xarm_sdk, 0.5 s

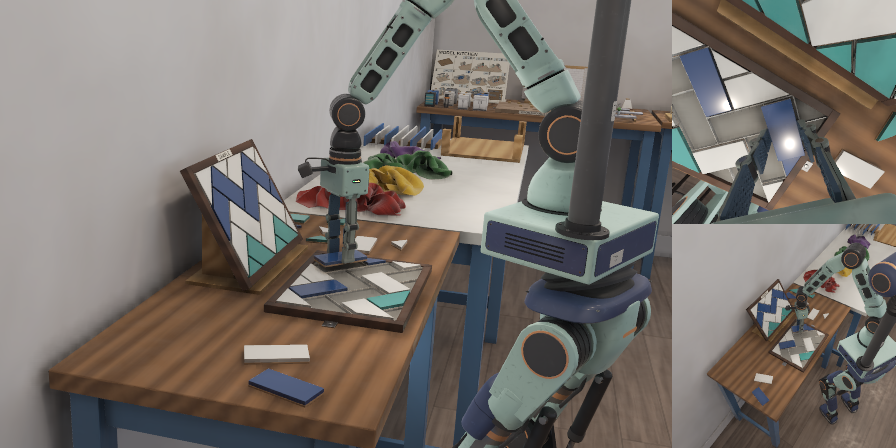R 382 241 52, 0 0 -100, 96 -29 0, 47. Base. Camera -638 1361 554, 65 -70 -29, -72 -69 4
arm.set_servo_cartesian([381.8, 240.7, 52.2, -179.9, -0.1, 73.4])
arm.set_gripper_position(292)
base.move(0.0, 0.0, 0.0)

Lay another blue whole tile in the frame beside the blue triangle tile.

arm.set_servo_cartesian([385.2, 239.4, 41.9, -179.5, -0.2, 73.0])
arm.set_gripper_position(256)
base.move(-0.1, 0.2, 0.0)
